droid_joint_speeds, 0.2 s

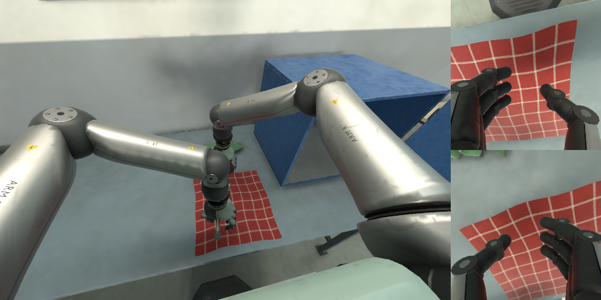R joints 103 12 -128 79 -58 18 -97, 603 -109 97, 1 -1 -100, -27 -96 1, 40, tips 0 -30 145, 23 28 147, 0 27 147, -23 28 147. L joints 96 3 -109 113 -70 -2 94, 362 -45 100, 0 -2 -100, 27 96 -2, 40, tips 0 29 145, 23 -28 147, 0 -28 147, -23 -28 147. Torso joints 765. Base. Head -12 45. Camera 136 -17 694, 69 -15 -71, -21 -98 0

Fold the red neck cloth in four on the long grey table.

[-0.14, 0.09, 0.12, 0.03, -0.11, -0.19, -0.65, 0.68, 0.000, 0.000, 0.000, 0.000, 0.000, 0.000, 0.000, 0.000, 0.000, 0.000, 0.000, 0.000, -0.20, -0.41, 0.07, -0.21, -0.05, -0.10, 0.79, 0.69, 0.000, 0.000, 0.000, 0.000, 0.000, 0.000, 0.000, 0.000, 0.000, 0.000, 0.000, 0.000, 0.000, 0.000, 0.000, 0.00, 0.00, 0.00]
